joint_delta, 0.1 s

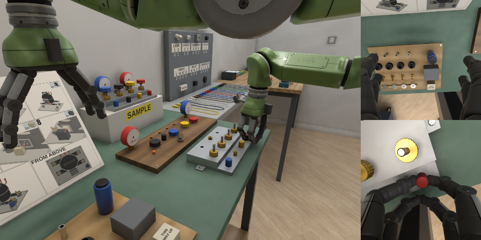R joints 1 -42 52 83 143 112 -112, 344 -202 8, 2 0 -100, -26 -96 0, 9, tips 19 -10 143, 18 14 143, -18 3 145, -18 -6 145. L joints 16 -1 72 39 124 143 -162, 527 325 194, 0 0 -100, 0 -100 0, 126, tips 18 74 147, 18 -74 147, -18 -74 147, -18 74 147. Torso joints 834. Base. Camera 156 473 323, 55 -76 -35, -81 -59 0

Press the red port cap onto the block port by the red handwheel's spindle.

R504502507492493518487491t500538472i500446453m500449444r500550446 L500501501499499501499500 B500500500
